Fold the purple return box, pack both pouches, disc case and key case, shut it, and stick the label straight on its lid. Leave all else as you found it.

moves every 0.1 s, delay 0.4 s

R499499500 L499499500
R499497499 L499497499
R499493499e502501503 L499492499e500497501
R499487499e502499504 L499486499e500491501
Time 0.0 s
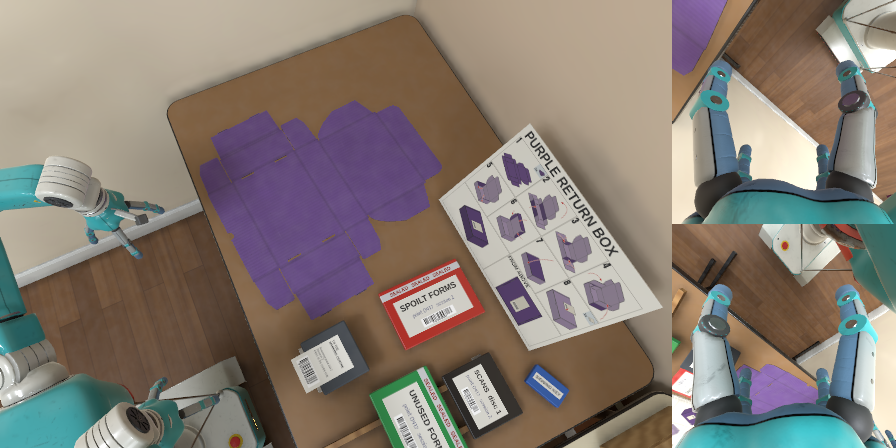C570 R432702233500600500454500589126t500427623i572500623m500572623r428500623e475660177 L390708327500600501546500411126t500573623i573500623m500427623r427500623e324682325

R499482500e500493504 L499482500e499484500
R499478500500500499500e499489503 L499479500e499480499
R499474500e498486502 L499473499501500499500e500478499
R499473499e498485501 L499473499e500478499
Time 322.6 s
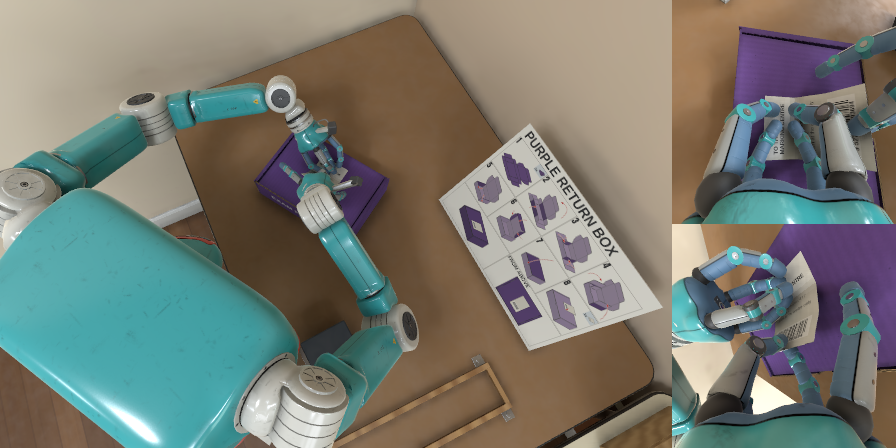C570 R489723359490576564453553429000t500497623i576500622m500506623r417500619e529718273 L499731372553570451508439421015t500516623i515500623m500488622r485500623e401692382

Rt500484500i513500493m500519499r492500494 Lm500484504
Rt500487500i514500491m500519498r491500493 Lr498500500
Ri510500492m500515498 Lm500483505r499500500
Ri506500495 Lm500481505
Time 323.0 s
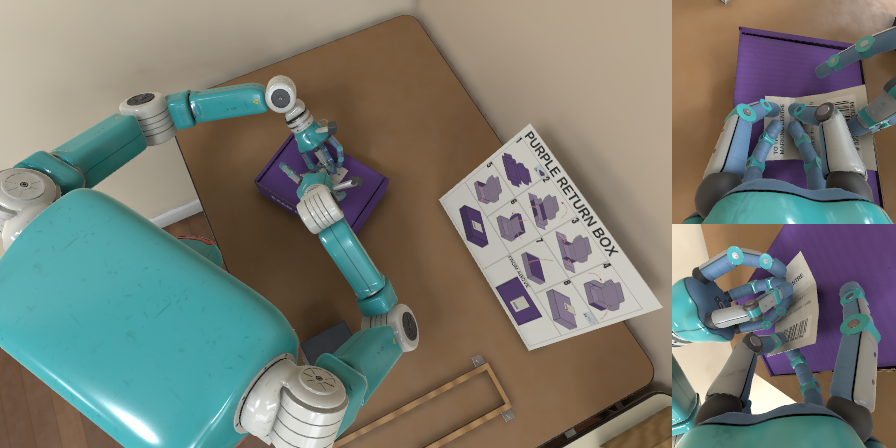C570 R489723359490576564453553429003t500493623i576500622m500509623r417500619e529718273 L499731372553570451508439421015t500516623i515500623m500488622r485500623e401692382

Ri506500495 L499504499m500481506r499500501
Rm500504500 Lm500480506
Ri505500495m500502501 Lm500479506
Ri503500497m500500501 Lm500479506
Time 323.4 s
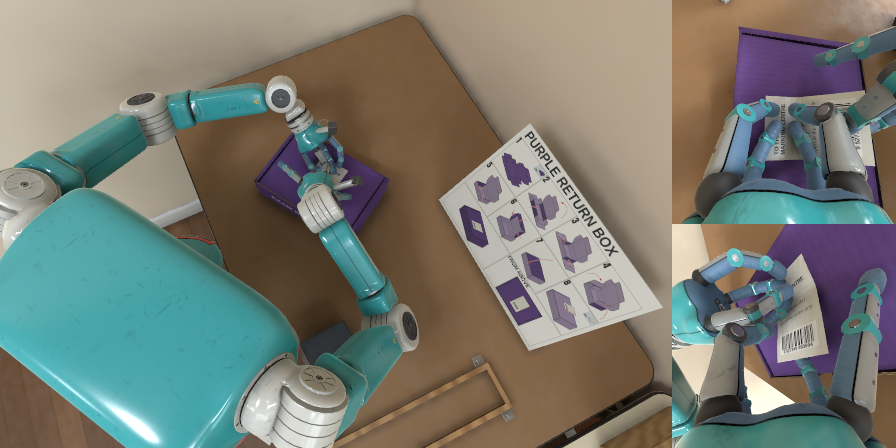C570 R490724360490576564453553430035t500478623i589500614m500526622r411500615e529718273 L499731371553570451508439421014t500516623i515500623m500488621r485500623e401692382

Rm500499501 L499505500m500478506
Ri503500497m500498501 L499505500m500478506r501500500
Rm500498500 Lm500478505
Rm500497500 Lm500477505
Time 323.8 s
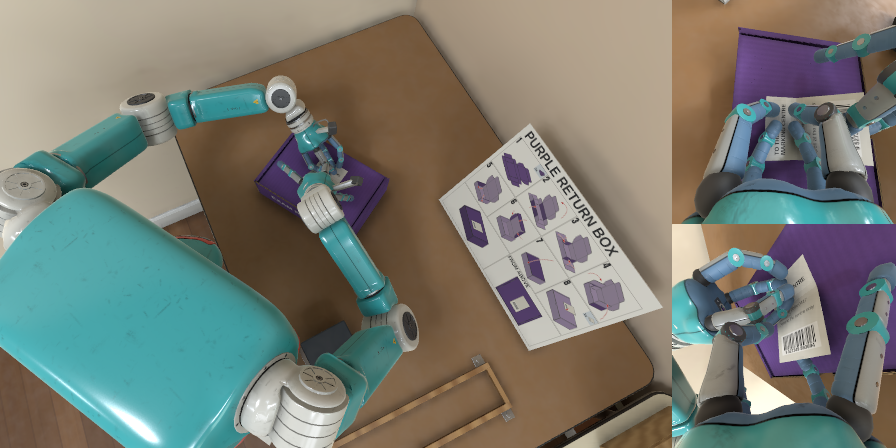C570 R490724359490576564453554430041t500476623i594500611m500531622r410500614e529718273 L499731371553569451508439421015t500516623i515500623m500488622r484500623e401692382

Rm500495500
hold
Lm500477505
L499505501
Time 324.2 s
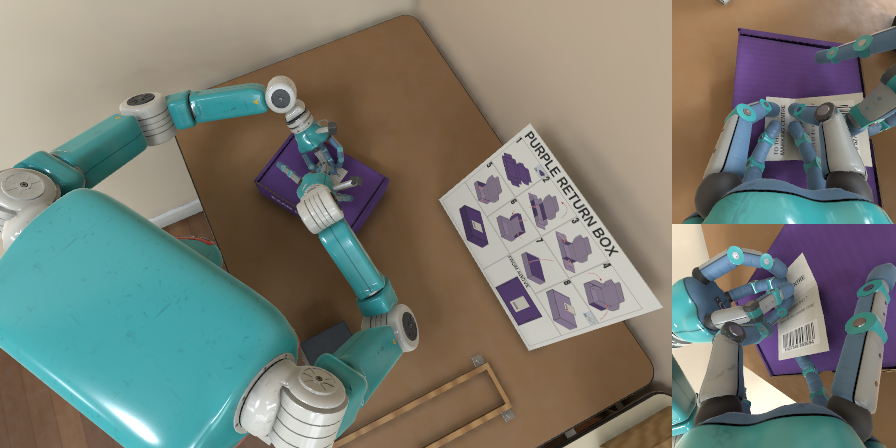C570 R489723359490576564454553429039t500476623i593500611m500529623r410500614e529718273 L499731371553569451508439421016t500516623i515500623m500486623r484500624e401692382

hold
Lm500477505
hold
Lm500476505
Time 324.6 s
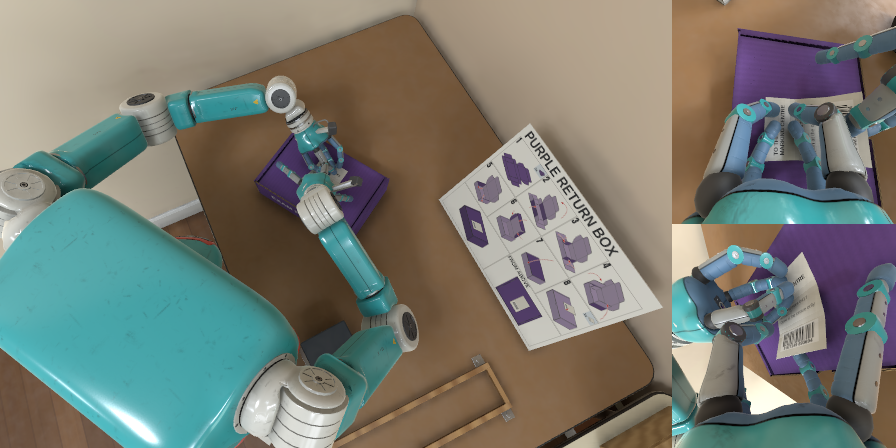C570 R489723359490576564453553429035t500476623i593500611m500524623r410500614e529718273 L499731371553569451508439421017t500516623i515500623m500486623r485500624e401692382

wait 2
Lm500476506
R501500501
L499505501
hold
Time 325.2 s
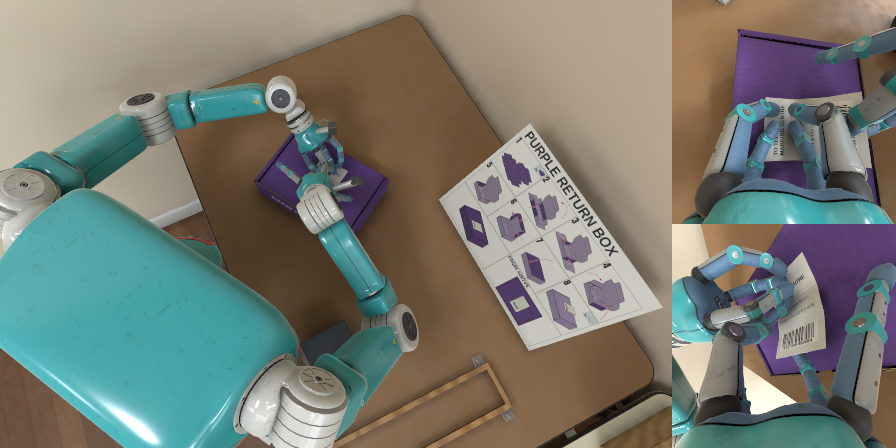C570 R489723359490576564453553429034t500476623i593500611m500524623r410500614e529718273 L499731371553569451508439421017t500516623i515500623m500485623r485500624e401692382

hold
R499498498t500491500m500509500 Lm500476505
R497495496t500495500m500505500
R496485495t500489500m500511500 L499505501
R498472494t500487500m500513500e508488513
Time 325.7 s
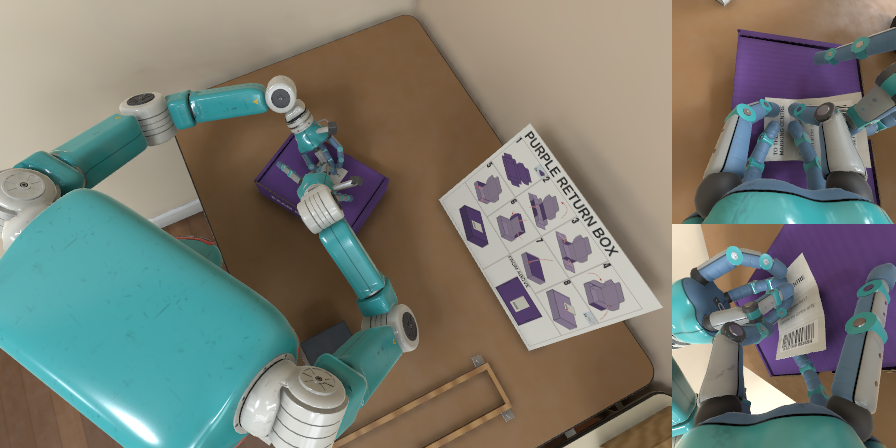C570 R489723359490576564453553429034t500476623i593500611m500524623r410500614e530718273 L499730371553569451508438422018t500516623i515500623m500485623r485500624e401692382

R507463492t500489500e522477514 Lm500476505
R519459490501500499500r497500497e534468508
R532467487503500498500e536474491
R543476483504500498500
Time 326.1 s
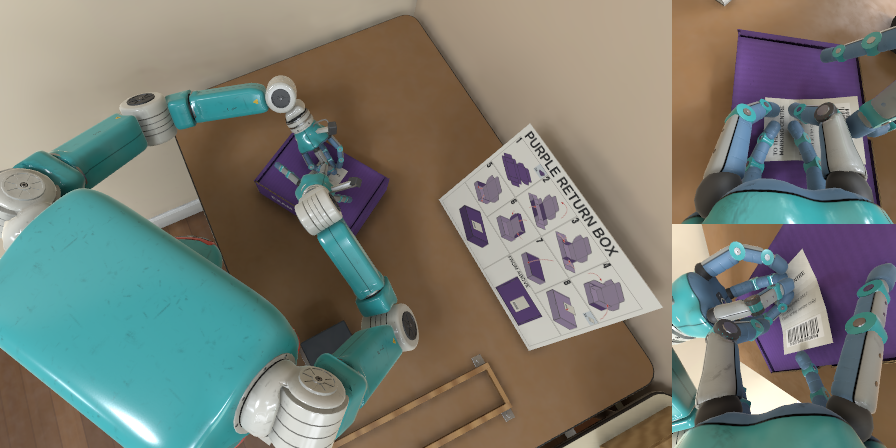C570 R488720358490576564453553429048t500469623i593500611m500530623r410500614e529718274 L499730371553569451508438422018t500516623i515500623m500485623r485500624e401692382

R546482480503500498500r496500497
R546482480503500497500
R546483481504500497500 Lm500476505
R545483482504500498500r497500497
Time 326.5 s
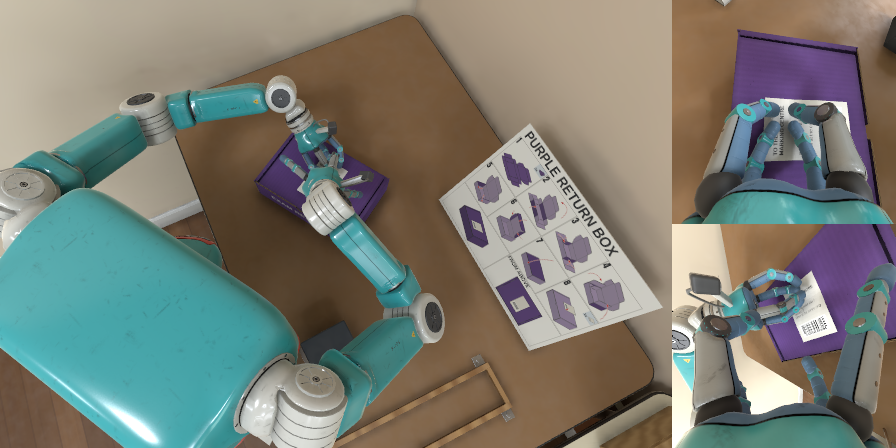C570 R496705353491574566454556431069t500458623i593500611m500541623r410500614e542707277 L499730371553569451507438422018t500516623i515500623m500485623r485500624e401692382

R535487485503500498500r497500497
R523491491r497500497
R511495496
hold
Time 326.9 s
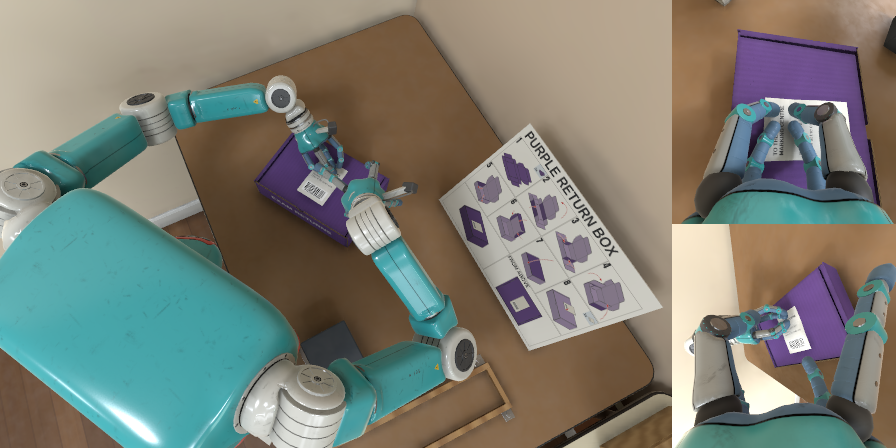C570 R514698346494572570456561434070t500458623i594500611m500541623r407500612e553702261 L499730371553569451507438422018t500516623i515500623m500485623r485500624e401692382

hold
hold
L498502502501499501500t500508500i509500500m500467503r491500500
L497498502501500502500t500513500i513500500m500460501r487500500
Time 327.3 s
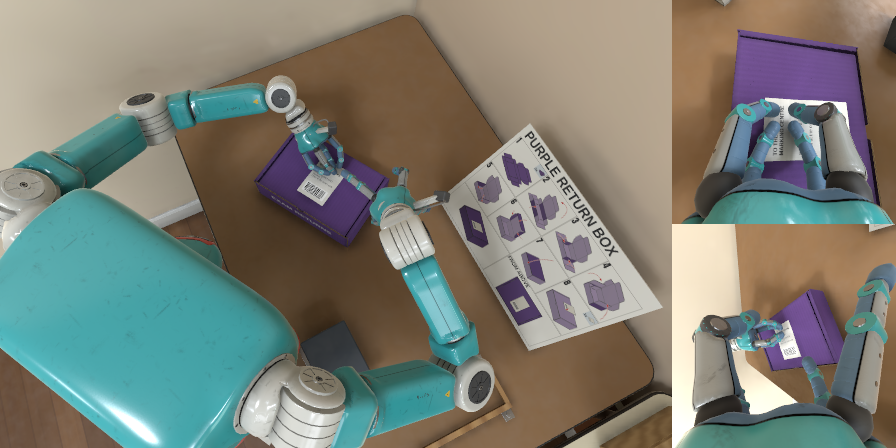C570 R527693340495569572458564436070t500458623i594500611m500541623r407500611e558699252 L499730371553569451507438422018t500516623i515500623m500484623r485500624e401692382

L497496503504504504500m500459499
L498496502508508505500i507500500m500464498
L498499501510511506500m500470498
L498502500511513506500m500477499
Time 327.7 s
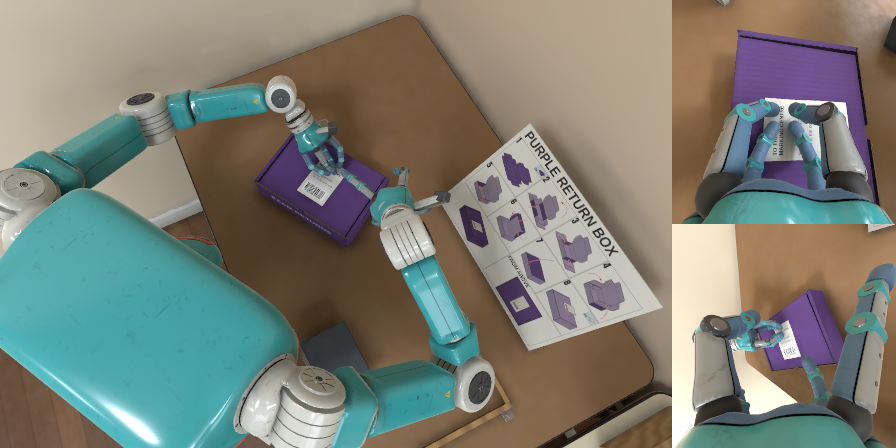C570 R528693340495569572458564436070t500458623i594500611m500541623r407500611e558699252 L499730371553570451508439421022t500518623i517500623m500482623r483500624e401692382

L497503499512514506500m500484500
L498503500512513506500m500487501
L498503500511513506500m500491502
L498502500511513506500m500495502
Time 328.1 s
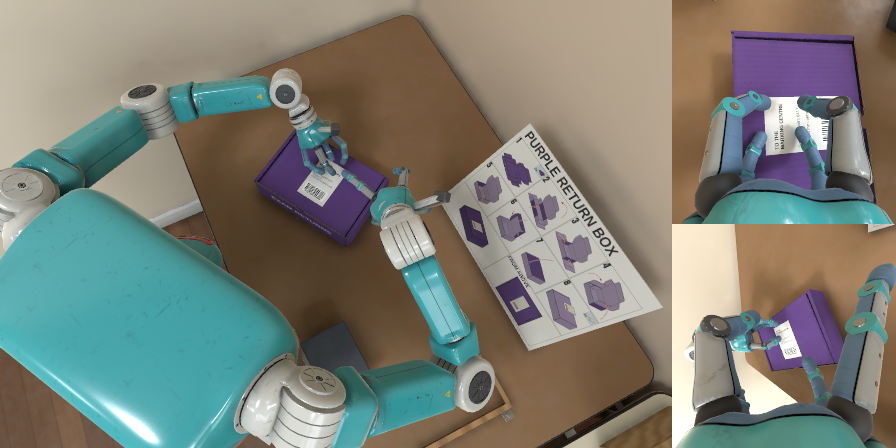C570 R528693340495569572458564436070t500458623i594500611m500541623r407500611e558699252 L499728371543577454502448415056t500529623i528500623m500459623r472500624e404686383

L498502499512513506500m500498502
L499502499512514505500m500501502
L499501498511514505500m500503502
R500499499501500500500 L499500498511513506500m500505501
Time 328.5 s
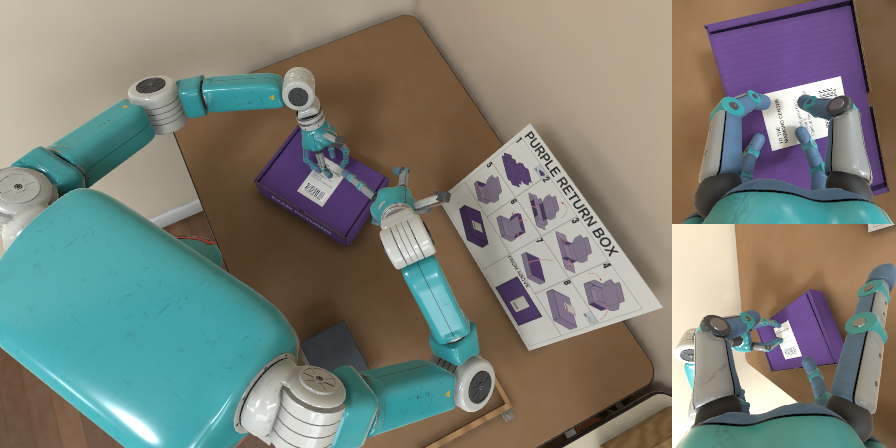C570 R528693340495569572458564436070t500458623i594500611m500541623r407500611e558699252 L498729371528588461488463408059t500529623i528500623m500456623r472500624e411680383

L499500497511513506500m500508500
L499499497512514505500m500509499
L498499498512513505500m500509498
L498500498511512505500
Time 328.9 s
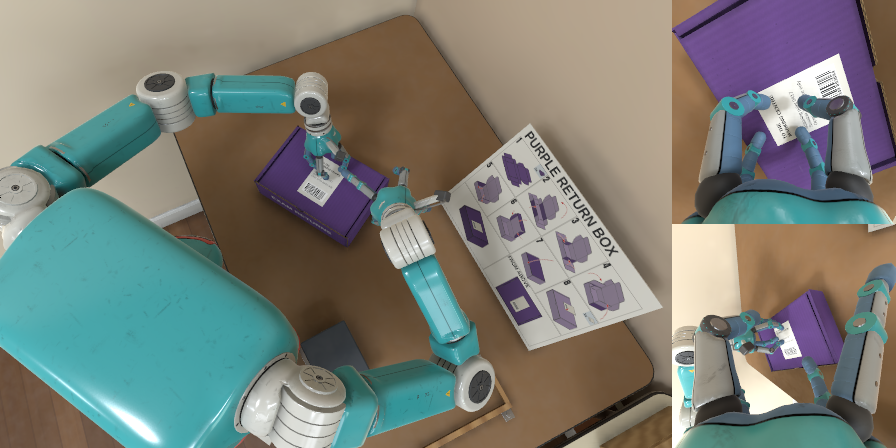C570 R528693340495569572458564436070t500458623i594500611m500541623r407500611e558699252 L497730371514595473471478407057t500529623i528500623m500458625r472500624e418675381

L499504498508510504500
L499506498505506503500
L499507499
L499506499501501500500
